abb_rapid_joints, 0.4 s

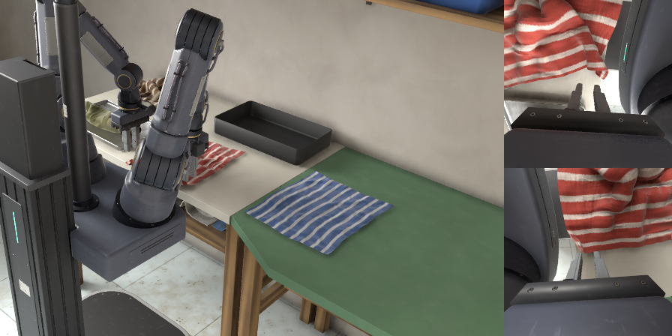R joints -39 15 -11 140 -25 38 -41, 253 -117 45, 0 0 -100, 100 0 0, 21. L joints 5 15 34 141 -39 44 -29, 253 130 44, 0 0 -100, -100 0 0, 21. Torso joints 417. Base. Camera -837 -1174 919, 69 53 -49, 63 -77 7
T_ROB_R: MoveAbsJ [-39.0,14.8,-10.7,139.7,-24.7,38.3,-40.6], vmax, fine, tool0;
T_ROB_R: g_MoveTo 21.5;
T_ROB_L: MoveAbsJ [4.7,14.9,33.6,140.7,-38.6,43.8,-28.9], vmax, fine, tool0;
T_ROB_L: g_MoveTo 21.1;
Set_torso [416.8];
Set_base [0.0,0.0,0.0];

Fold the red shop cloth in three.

T_ROB_R: MoveAbsJ [-39.1,13.4,-10.3,138.7,-23.9,40.6,-41.4], vmax, fine, tool0;
T_ROB_L: MoveAbsJ [5.2,13.3,34.7,139.8,-36.0,45.5,-31.2], vmax, fine, tool0;
